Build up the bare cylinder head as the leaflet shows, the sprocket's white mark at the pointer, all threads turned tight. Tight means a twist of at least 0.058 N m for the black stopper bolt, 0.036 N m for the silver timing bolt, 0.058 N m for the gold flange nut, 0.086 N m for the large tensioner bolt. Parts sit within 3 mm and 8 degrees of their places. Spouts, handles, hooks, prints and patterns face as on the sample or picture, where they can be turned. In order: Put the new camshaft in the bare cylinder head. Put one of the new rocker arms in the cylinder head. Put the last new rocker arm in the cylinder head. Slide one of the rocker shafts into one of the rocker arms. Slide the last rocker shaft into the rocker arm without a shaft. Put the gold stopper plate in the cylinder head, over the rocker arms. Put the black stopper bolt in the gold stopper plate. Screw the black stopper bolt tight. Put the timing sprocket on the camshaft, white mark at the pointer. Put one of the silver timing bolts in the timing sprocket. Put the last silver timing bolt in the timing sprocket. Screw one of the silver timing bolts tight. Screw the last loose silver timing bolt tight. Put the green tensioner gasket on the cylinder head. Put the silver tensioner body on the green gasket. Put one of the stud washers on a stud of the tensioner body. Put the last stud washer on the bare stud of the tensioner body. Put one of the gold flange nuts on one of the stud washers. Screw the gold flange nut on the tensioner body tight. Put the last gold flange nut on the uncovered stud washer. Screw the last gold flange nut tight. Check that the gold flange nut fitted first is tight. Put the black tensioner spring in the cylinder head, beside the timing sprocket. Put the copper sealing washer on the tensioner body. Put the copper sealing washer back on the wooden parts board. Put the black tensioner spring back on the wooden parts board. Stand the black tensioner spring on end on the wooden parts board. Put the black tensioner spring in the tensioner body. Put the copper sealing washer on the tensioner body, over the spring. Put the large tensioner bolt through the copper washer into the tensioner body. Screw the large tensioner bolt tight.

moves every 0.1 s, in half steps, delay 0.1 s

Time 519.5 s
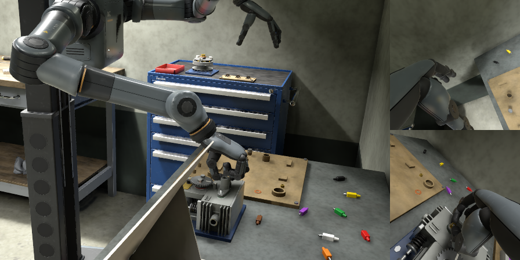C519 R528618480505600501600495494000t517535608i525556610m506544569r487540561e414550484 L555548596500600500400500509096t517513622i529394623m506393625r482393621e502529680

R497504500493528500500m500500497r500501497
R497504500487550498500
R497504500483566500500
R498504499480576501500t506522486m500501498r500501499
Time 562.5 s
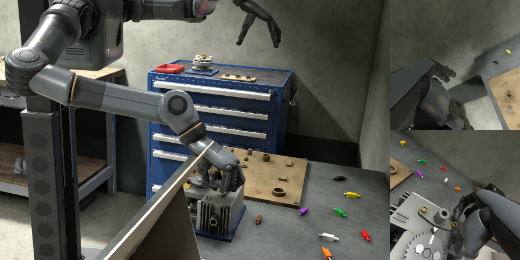C519 R522618465504600500594496466003t517532607i525560609m506544570r487540562e409555486 L555548595500600500400500509096t517513622i529394623m506393625r482393621e502528680

R503496500501450498500t500500501
R502496501501478498500
Rm500500501
hold
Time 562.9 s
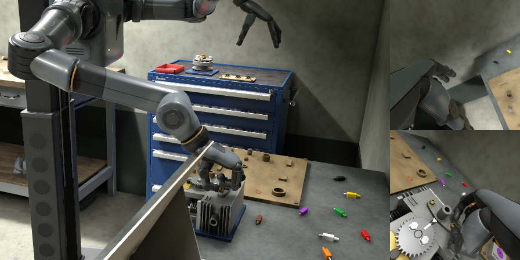C519 R523617465505600502600495502003t517532608i525560609m506544574r487540566e413548484 L555548595500600500400500509096t517513622i529394623m506393625r482393621e502528680

R500498500500500500500t500501500i500499500
R501500498500480500500t500505500i499495500
R501502498499452502500
R502502501500436500500t500504500i499495500
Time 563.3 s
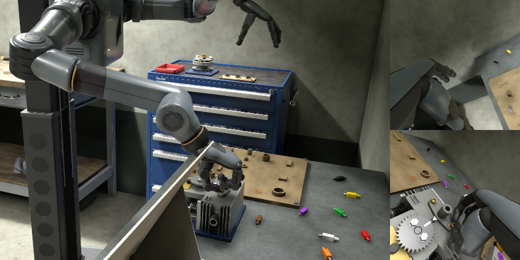C519 R523617465504600502599495512000t517535608i525558609m506544575r487540566e414548484 L555548596500600500400500509096t517513622i529394623m506393625r482393621e502528680

R500504503500452500500t500499500i500499500
Rt501502498i500497498m500500499
Rt502506496i500494496m500500497r500500497
R497502500500504500500t502510495i499491495
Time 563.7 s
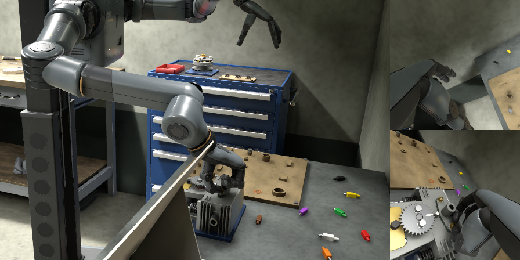C519 R523618465504600503592495539000t517535607i525557609m506544574r487540566e420553485 L555549595500600500400500509096t517513622i529394623m506393625r482393621e502528680

R498502499500524500500m500500497r500500497
R497502498500552500500m500500497r500500497
R496502499500568500500m500500497e459470493
R496502502500570500500m500500497r500500497e460496501
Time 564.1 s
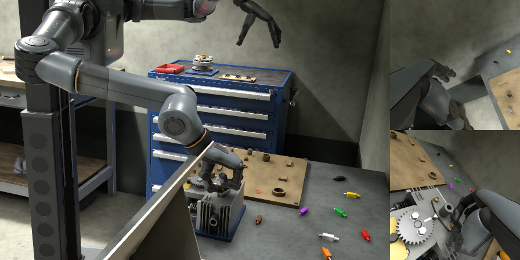C519 R523618465504600502599496514000t517536607i525557609m506544570r487540562e416550484 L555548596500600500400500509096t517513622i529394623m506393625r482393621e502528680

R496502502501570498500i499490494m500500497r500500497
R498502503501572498500
R498502503500582500500m500500497r500501498
R498502503500598500500
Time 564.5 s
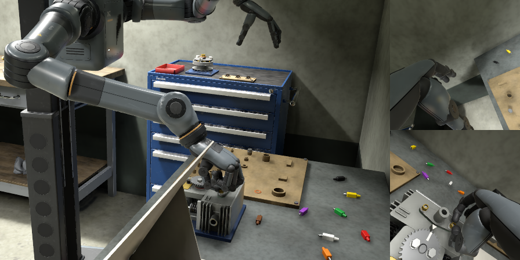C519 R522618465504600500593496462000t517536607i525557609m506544567r487541559e410553485 L555548595500600500400500509096t517513622i529394623m506393625r482393621e502528680

R496502502500608497500
R497502500498610499500m500501498r500501499
R499502502498610499500
R500502500498608499500t501508496i499491495r500501499
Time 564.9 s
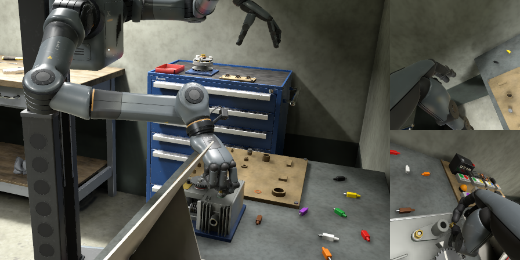C519 R522618465503600497539496408000t517536607i525556609m506544564r487542557e416570492 L555548596500600500400500509096t517513622i529394623m506393625r482393621e502528680

R500500500498578499500t501504498i500496498m500500501
Rt501500500i500501500m500499501r500499501
R500498497t501499500i500502500r500499501
R500496497500498500500t501498500i500503500
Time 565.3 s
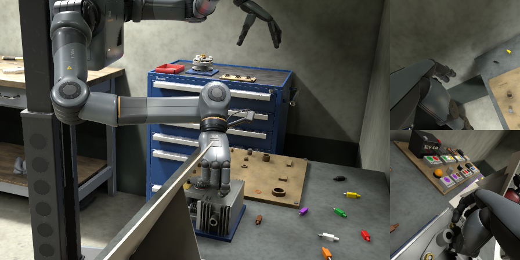C519 R521618466502600495496495400000t515535607i525556609m506544564r487542557e430577499 L555548596500600500400500509096t517513622i529394623m506393625r482393621e502528680

R502498497500468500500t501498500i500503500
R504500498500424500500t501498500i500503500e429466465
R503498500500398500500t501498500
R501496498498390499500
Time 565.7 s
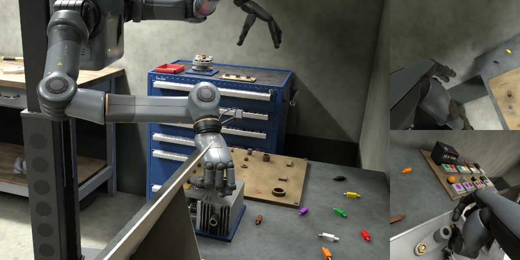C519 R522618465503600496531496405003t517532607i525560609m506544564r487542558e423574496 L556549596500600500400500509096t517513622i529394623m506393625r482393621e502528680

R501498498500388497500m500500501r500500501e433428463
R504498501501390498500t500501500m500500505r500499505
R506496502501402498500t500501500m500499507r500499505
R506496499501418498500m500500507r500499506
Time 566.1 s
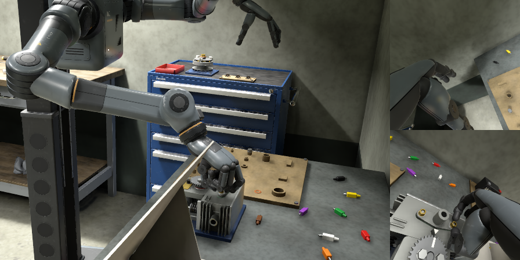C519 R522618465504600499590496457003t517532607i525560609m506544568r487541561e410559488 L555548595500600500400500509096t517513622i529394623m506393625r482393621e502528680

R503498500501428498500m500500505r500500504
R502496497501432498500t500504500i499495500m500501504r500500504e527476492
R502496497501432498500r500500502
R503500502500430500500t500504500i499495500
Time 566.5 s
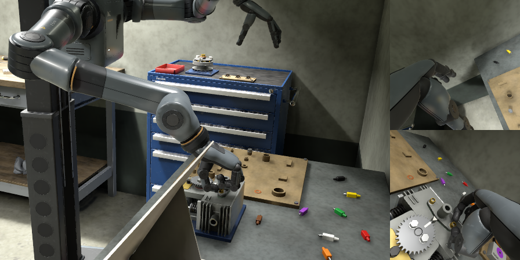C519 R523618465504600502600496508000t517534607i525558609m506544574r487540566e413547484 L555548596500600500400500509096t517513622i529394623m506393625r482393621e502528680

R502502504500444500500t500503500i500500499
Rt501500499i500498498
Rt502504498i500495497m500500497r500500498
Rt502508496i499491496r500500497
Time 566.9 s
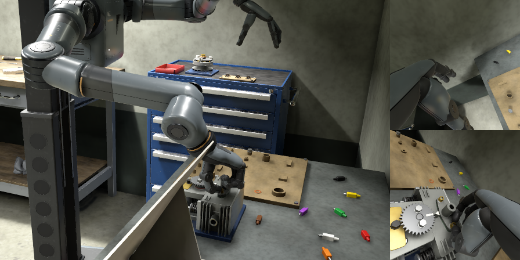C519 R523618465504600504592495539000t517535607i525557609m506544575r487540567e420553485 L555548595500600500400500509096t517513622i529394623m506393625r482393621e502528680

R500500500500502500500t501506497i499493497m500500497r500500497
Rt501505497i499494497m500500497r500500497
R498502499500518500500t501504498i500496498m500500497r500500497
R497502498500544500500m500500497r500500497
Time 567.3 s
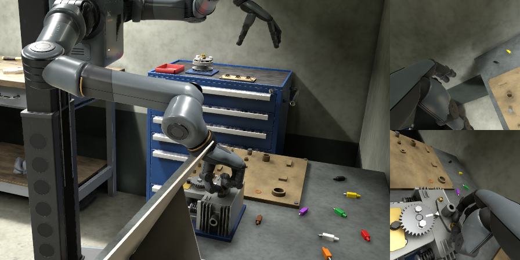C519 R523618466504600504593495537000t517535607i525556609m506544571r487540563e420553485 L555548596500600500400500509096t517513622i529394623m506393625r482393621e502528680

R495502497500564500500m500500497r500500497
R496502499500570500500t501506497i499494497m500500497e461480497
R496502502500570500500t501506497m500500497r500501497e467516506
R498502503501570498500t501507497i499492496m500500497
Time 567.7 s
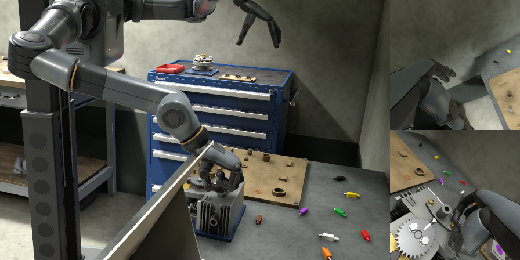C519 R523618465504600502600496492000t517536607i525557609m506544567r487541559e413548484 L555548596500600500400500509096t517513622i529394623m506393625r482393621e502528680

R498502503500578497500t502508496i499491495m500500497
R496502502498594499500m500501498r500501499
R496502502500606500500
R499502502500610500500t502508496r500501499
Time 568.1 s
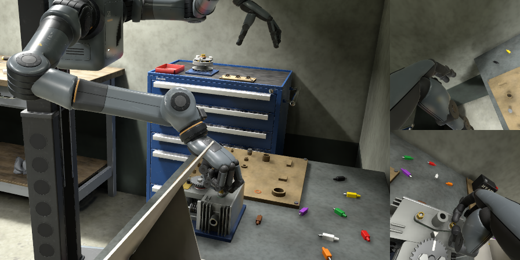C519 R522618465505600499576496435000t517536607i525557609m506545563r487542557e410560488 L555548595500600500400500509096t517513622i529394623m506393625r482393621e502528680

R499502502498612499500
R499502502498610499500e594552540
R500500500499588502500t501505498i500495498
R501498498499546502500t500501500i500499500
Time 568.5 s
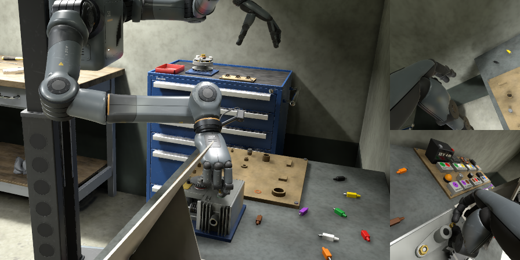C519 R521618466503600496507495400000t517535607i525556609m506545563r486543556e425574496 L555548596500600500400500509096t517513622i529394623m506393625r482393621e502528680

Rt500499500i500501500
R500498497500500500500i500503500
R501496498500478500500t502498500i501504500
R504498498500436500500t501498500
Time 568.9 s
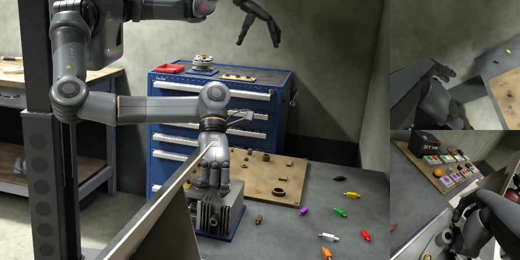C519 R521618465502600495498495400001t516534607i525557609m506545563r486543556e430576498 L555548595500600500400500509096t517513622i529394623m506393625r482393621e502528680

R504498498500404500500t501498500e413454460
R501498498500392500500
R500498500500390500500
R502500501501388498500t500501500i500501500m500499505r500498504e449420464
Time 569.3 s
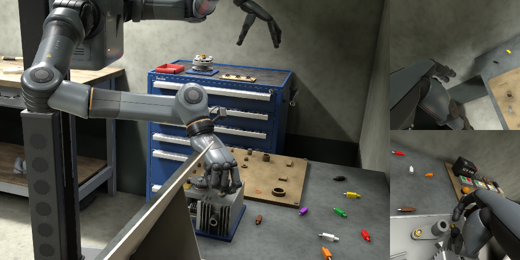C519 R522618465504600497562496421004t517532607i525560609m506545563r486543556e416568492 L555548596500600500400500509096t517513622i529394623m506393625r482393621e502528680

R504498501501396498500m500500506r500499505
R506496499501414498500t500500501m500500506r500500506
R504496498501428498500m500500506r500499506
R502496497501440498500r500499505
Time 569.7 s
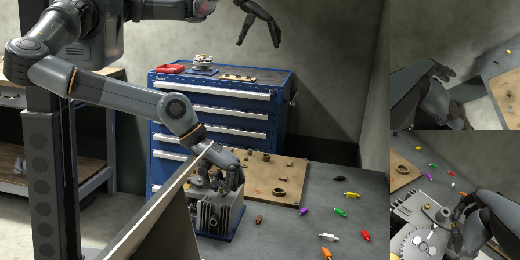C519 R523618465504600501598496480004t517532607i525560609m506545570r487542562e410551485 L555548595500600500400500509096t517513622i529394623m506393625r482393621e502529680

R501496498500464497500m500499504
Rr500500502
R499500502500498500500
hold
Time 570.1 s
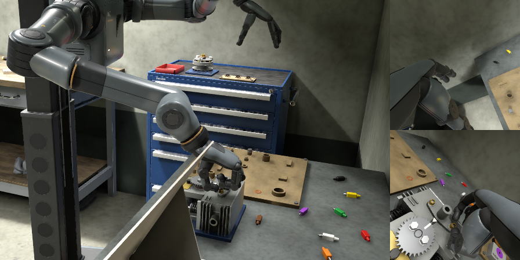C519 R523617465505600502600495502004t517532608i525560609m506544575r487540566e413546483 L555548595500600500400500509096t517513622i529394623m506393625r482393621e502528680

hold
R500502497500472500500t501504500i500497500
R501502498499444502500t501505500i500495500
R504502501500436500500t500505500i499495500
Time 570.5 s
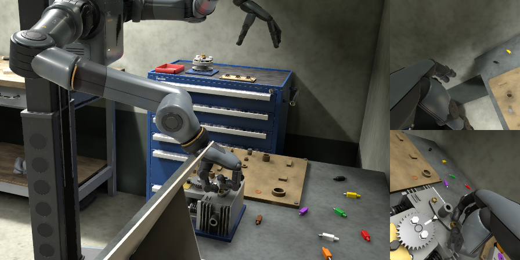C519 R523618465505600502599495515001t517534608i525559609m506544575r487540567e414547483 L555548596500600500400500509096t517513622i529394623m506393625r482393621e502528680

R503502502502458501500t500504500i500501500
Rt500501499i500498499
R499502502500500500500t501503497i500496497m500500498r500500498
R499502502498508499500t501503497i500495497m500500497r500500497
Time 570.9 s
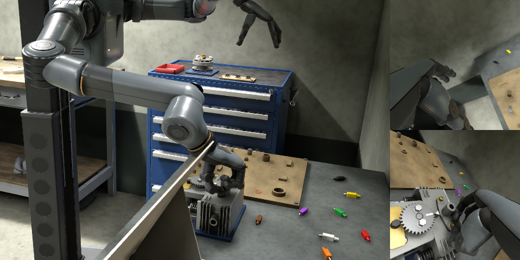C519 R523618465503600504592495539000t517536608i525557609m506544575r487540567e421552485 L555548595500600500400500509096t517513622i529394623m506393625r482393621e502528680

R498502499500530500500t501505497i499494497m500500497r500500497
R497502498499554502500t501506497m500500497r500500497
R496502499500564500500t501507497i499493497m500500497r500500497e460468494
R496502502500568500500m500500497r500500497e460506504
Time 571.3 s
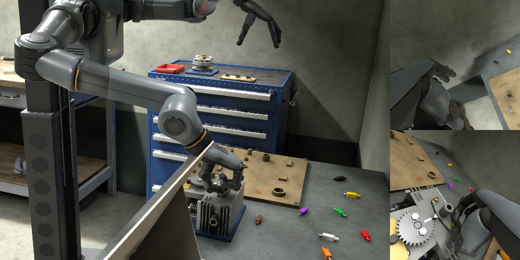C519 R523618465504600502599496513000t517535607i525557609m506544571r487541563e416548484 L555548596500600500400500509096t517513622i529394623m506393625r482393621e502528680

R498502503501568498500t502508497m500500497r500500497e464552516
R498502503501570498500i499492496m500500497r500500497
R496502502500582500500t503509496i499491495m500500497r500501498
R497502500498598499500m500500497r500501498
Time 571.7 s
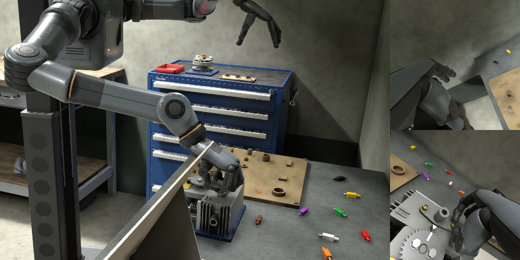C519 R522618465505600501593496462000t516536607i525557609m506544567r487541559e410555486 L555548595500600500400500509096t517513622i529394623m506393625r482393621e502528680

R497502500498608499500
R499502502500608500500
R499502502500610500500m500501499r500501499
R500502500499610502500
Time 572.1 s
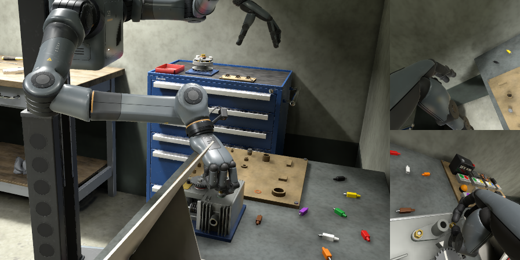C519 R521618465504600497539496408000t517536607i525556609m506544564r487542557e416571493 L555548596500600500400500509096t517513622i529394623m506393625r482393621e502528680

R500500500499578502500t501504498i500496498e577526530
Rt500501500i500501500m500499501r500499501
R501498498t501499500i500502500
Rt502498500i500503500
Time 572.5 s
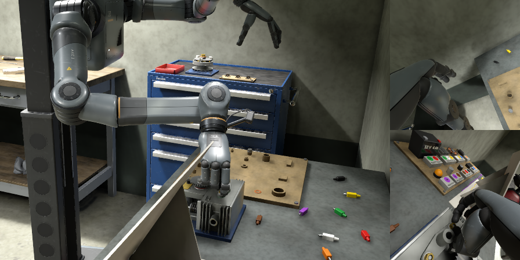C519 R521618466502600495496495400000t515535607i525556609m506544564r487542557e430578499 L555549596500600500400500509096t517513622i529394623m506393625r482393621e502528680

R502498497499468502500t502497500i501503500
R504498498499424502500i500503500
R503498500500398500500t501498500
R501498498501390498500e414440459
